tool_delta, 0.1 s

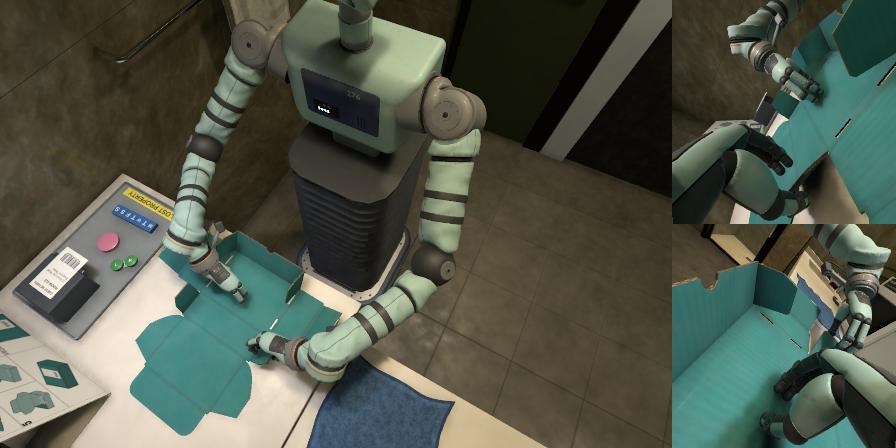R -270 923 334, 1 100 0, 71 -1 -71, 24, tips 14 21 103, 18 57 105, 3 58 105. L -177 894 177, -37 93 -10, 86 29 -42, 30, tips 13 -18 105, 17 -60 105, 3 -61 105. Base. Camera 1757, -2 87 49, 100 2 0

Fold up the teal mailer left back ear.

R499498510501500500504t499498501i500502500m500501501 L499478493500500500499t500500500 B500500500
